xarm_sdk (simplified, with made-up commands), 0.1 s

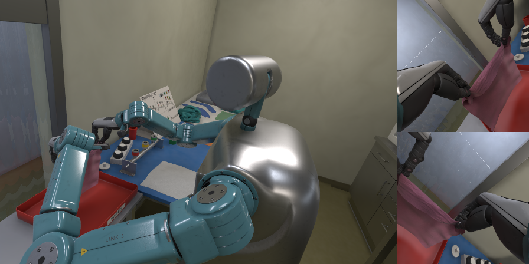R 577 -114 248, 27 1 -96, 96 3 27, 0, tips 14 39 125, 22 50 125, 4 49 127. L 580 60 249, 25 -11 -96, -88 37 -28, 0, tips 14 -39 125, 21 -48 125, 4 -48 125. Base. Camera 47 558 724, 19 -89 -41, -94 -28 17
right.set_servo_cartesian([577.2, -114.4, 248.4, 164.1, 0.1, 92.0])
right.set_gripper_position(0)
right.move_thumb(13.8, 39.1, 125.3)
right.move_index(21.8, 50.3, 125.4)
right.move_middle(4.3, 49.3, 126.7)
left.set_servo_cartesian([580.1, 59.8, 249.3, -163.9, -0.2, -113.0])
left.set_gripper_position(0)
left.move_thumb(14.1, -39.1, 125.1)
left.move_index(21.4, -48.3, 125.0)
left.move_middle(4.1, -48.4, 125.1)
base.move(0.0, 0.0, 0.0)

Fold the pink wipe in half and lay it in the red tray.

right.set_servo_cartesian([548.5, -113.6, 259.7, 161.6, 0.1, 92.0])
right.move_thumb(19.7, 75.1, 107.6)
right.move_index(18.6, 29.5, 114.7)
right.move_middle(4.7, 36.0, 119.0)
left.set_servo_cartesian([550.9, 59.8, 259.3, -161.6, -0.3, -113.0])
left.move_thumb(19.1, -73.9, 107.6)
left.move_index(18.1, -26.1, 113.6)
left.move_middle(5.0, -37.7, 118.9)
base.move(-0.1, -0.2, 0.0)
